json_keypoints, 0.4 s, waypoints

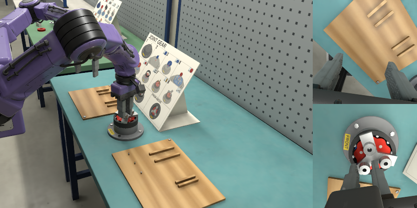R 463 -126 943, 0 0 -100, 91 40 0, 25. L 403 173 992, 0 0 -100, 66 -76 0, 76. Base. Camera 134 -986 1490, 41 77 -48, 90 -44 6
{"right": {"points": [462.9, -126.2, 1063.2, 442.3, -134.9, 943.2, 483.2, -116.8, 943.2]}, "left": {"points": [402.8, 173.1, 1111.9, 434.1, 136.8, 991.9, 371.0, 209.5, 992.0]}, "base": [0.0, 0.0, 0.000]}

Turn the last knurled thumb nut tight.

{"right": {"points": [462.6, -125.7, 1062.9, 463.9, -148.1, 942.9, 461.5, -103.4, 942.9]}, "left": {"points": [402.9, 173.1, 1111.9, 434.2, 136.9, 991.8, 371.1, 209.5, 992.0]}, "base": [0.1, 0.0, 0.000]}
